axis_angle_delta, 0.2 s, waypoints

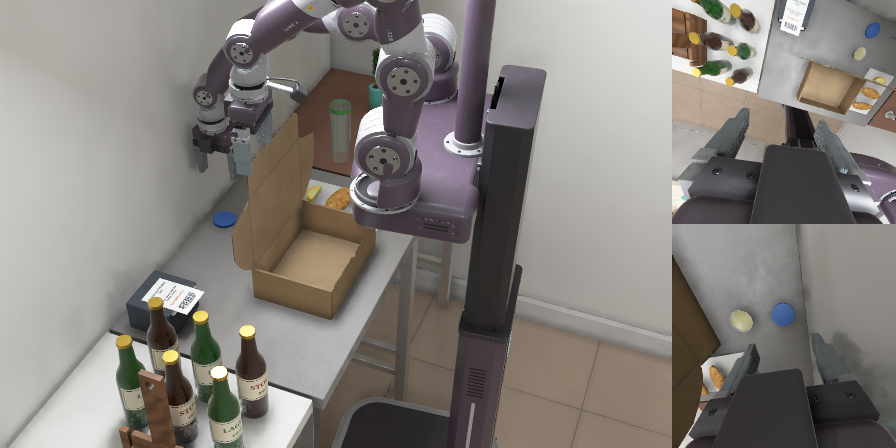R 550 -137 158, -2 0 -100, 99 -13 -2, 76. L 303 222 497, 0 -1 -100, 0 -100 1, 94. Base. Camera -228 1487 1443, 22 -74 -63, -96 -28 0

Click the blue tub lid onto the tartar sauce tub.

right position: -0.1 0.0 -6.7; rotation: 0.49 -0.47 -0.73 1.1
left position: -0.1 0.0 0.0; rotation: 0.99 0.07 0.14 0.4
base: 0.1 0.0 0.0
